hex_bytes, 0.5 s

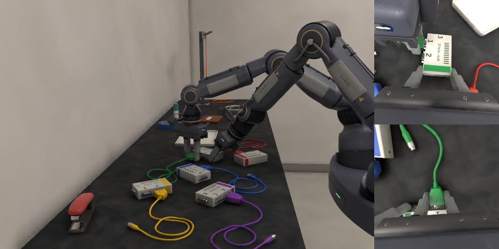R 5 410 1285, 0 100 0, -72 0 69, 32. L 95 406 1273, -47 77 44, 69 0 73, 59. Camera 426, -1 22 98, 100 3 0

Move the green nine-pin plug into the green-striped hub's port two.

8C67FF803800800800FE08008008008008008008C7
